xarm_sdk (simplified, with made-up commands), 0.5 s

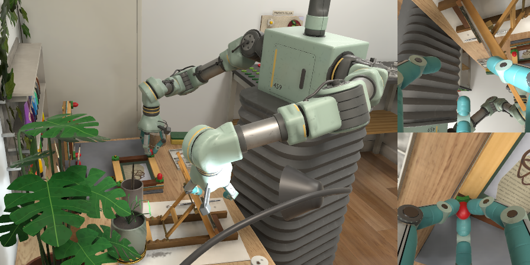R 387 -364 62, 0 0 -100, 94 -34 0, 11, tips 0 -14 145, 11 6 145, -12 7 145. L 506 156 235, -49 -45 -75, 87 -35 -36, 61, tips 0 39 147, 33 -19 146, -33 -19 146. Base. Camera 1058 807 763, -55 -72 -42, -81 58 6
right.set_servo_cartesian([386.9, -363.6, 62.5, 179.7, -0.1, 69.9])
right.set_gripper_position(66)
right.move_thumb(0.0, -14.0, 145.2)
right.move_index(11.2, 6.4, 145.5)
right.move_middle(-11.8, 6.7, 145.2)
left.set_servo_cartesian([506.2, 155.5, 235.0, -154.3, 34.2, 83.4])
left.set_gripper_position(365)
left.move_thumb(0.0, 38.9, 146.7)
left.move_index(33.1, -19.4, 146.1)
left.move_middle(-33.3, -19.1, 146.4)
base.move(0.0, 0.0, 0.0)

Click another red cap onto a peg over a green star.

right.set_servo_cartesian([387.3, -364.4, 60.4, 179.8, -0.1, 69.9])
right.set_gripper_position(32)
right.move_thumb(0.0, -15.1, 145.3)
right.move_index(12.2, 6.5, 145.5)
right.move_middle(-12.9, 6.8, 145.3)
left.set_servo_cartesian([506.2, 155.7, 234.9, -154.3, 34.2, 83.4])
left.set_gripper_position(366)
left.move_thumb(0.0, 39.0, 146.6)
left.move_index(32.9, -19.5, 146.0)
left.move_middle(-33.6, -19.6, 146.1)
base.move(-0.1, 0.0, 0.0)
